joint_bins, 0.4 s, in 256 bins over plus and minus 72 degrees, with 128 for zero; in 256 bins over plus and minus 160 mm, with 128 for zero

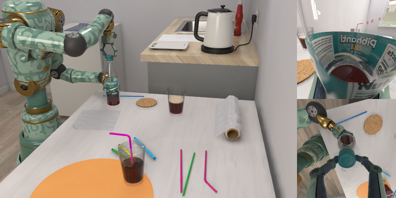R joints 84 0 -74 92 80 -106 97, 344 98 231, 0 0 -100, 99 -15 0, 24, tips 0 -17 95, 0 18 96. L joints -8 6 5 102 95 -57 1, 363 79 78, 60 -80 -3, -80 -60 0, 25, tips 0 25 94, 0 -11 95. Torso joints 367. Camera 820 -1070 575, -23 88 -41, 97 24 -3

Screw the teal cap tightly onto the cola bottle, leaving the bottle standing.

127 128 129 128 127 127 141 28 128 128 128 128 128 128 128 128 128 128 128 128 128 30 128 128 128 128 128 128 128
